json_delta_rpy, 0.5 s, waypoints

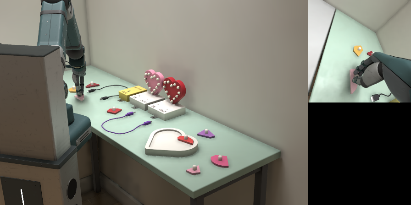R 612 180 33, -14 -4 -99, 95 28 -14, 7, tips 15 34 125, 24 54 126, 7 58 126. Base. Camera -1164 -742 775, 88 28 -38, 29 -96 -3

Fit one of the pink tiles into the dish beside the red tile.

{"arm": {"position": {"x": -1.3, "y": -1.4, "z": 12.9}, "rotation": {"roll": -0.1, "pitch": 0.0, "yaw": -0.3}, "grip": 0.00, "thumb": {"thumb_x": -0.1, "thumb_y": 3.8, "thumb_z": -1.2}, "index": {"index_x": -0.3, "index_y": -1.2, "index_z": -0.4}, "middle": {"middle_x": -0.2, "middle_y": -3.2, "middle_z": -1.2}}, "base": {"forward": -0.1, "left": 0.0, "turn_left": 0.0}}
